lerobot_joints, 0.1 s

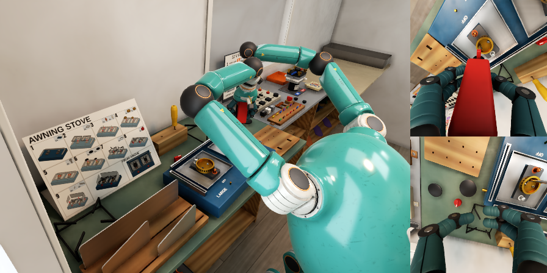R joints 145 55 -100 72 -61 91 105, 597 -146 213, 1 0 -100, -48 87 0, 13, tips 0 -16 130, 12 15 130, -12 14 131. L joints 145 50 -82 101 -74 80 140, 489 -27 229, 25 -18 -95, 56 83 -1, 35, tips 0 24 144, 12 -28 146, -12 -28 146. Torso joints 347. Base. Camera -137 725 752, 62 -56 -55, -64 -76 5
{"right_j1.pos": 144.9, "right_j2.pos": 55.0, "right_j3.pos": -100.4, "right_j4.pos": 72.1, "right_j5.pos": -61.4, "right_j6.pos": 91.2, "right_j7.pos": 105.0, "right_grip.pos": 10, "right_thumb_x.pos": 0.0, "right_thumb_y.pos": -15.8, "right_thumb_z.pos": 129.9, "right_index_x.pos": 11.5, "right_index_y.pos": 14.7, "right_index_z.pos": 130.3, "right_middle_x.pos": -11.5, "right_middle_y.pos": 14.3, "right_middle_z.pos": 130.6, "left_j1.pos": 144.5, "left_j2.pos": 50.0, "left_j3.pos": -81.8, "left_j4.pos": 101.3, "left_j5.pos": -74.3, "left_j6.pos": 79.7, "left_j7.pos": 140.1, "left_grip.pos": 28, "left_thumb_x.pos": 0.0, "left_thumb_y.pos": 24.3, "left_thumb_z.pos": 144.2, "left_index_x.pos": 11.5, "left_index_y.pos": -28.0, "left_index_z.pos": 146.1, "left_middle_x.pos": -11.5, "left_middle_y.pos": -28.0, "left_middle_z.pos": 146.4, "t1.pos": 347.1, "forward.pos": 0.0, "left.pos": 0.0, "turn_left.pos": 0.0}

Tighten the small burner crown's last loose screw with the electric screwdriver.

{"right_j1.pos": 144.9, "right_j2.pos": 55.1, "right_j3.pos": -100.4, "right_j4.pos": 72.1, "right_j5.pos": -61.4, "right_j6.pos": 91.1, "right_j7.pos": 105.0, "right_grip.pos": 10, "right_thumb_x.pos": 0.0, "right_thumb_y.pos": -14.9, "right_thumb_z.pos": 129.9, "right_index_x.pos": 11.5, "right_index_y.pos": 14.8, "right_index_z.pos": 130.3, "right_middle_x.pos": -11.5, "right_middle_y.pos": 14.5, "right_middle_z.pos": 130.8, "left_j1.pos": 144.5, "left_j2.pos": 49.9, "left_j3.pos": -81.7, "left_j4.pos": 100.8, "left_j5.pos": -74.4, "left_j6.pos": 79.8, "left_j7.pos": 139.8, "left_grip.pos": 16, "left_thumb_x.pos": 0.0, "left_thumb_y.pos": -10.2, "left_thumb_z.pos": 127.8, "left_index_x.pos": 11.5, "left_index_y.pos": 2.6, "left_index_z.pos": 134.8, "left_middle_x.pos": -11.5, "left_middle_y.pos": 2.0, "left_middle_z.pos": 135.2, "t1.pos": 347.2, "forward.pos": 0.0, "left.pos": 0.0, "turn_left.pos": 0.0}
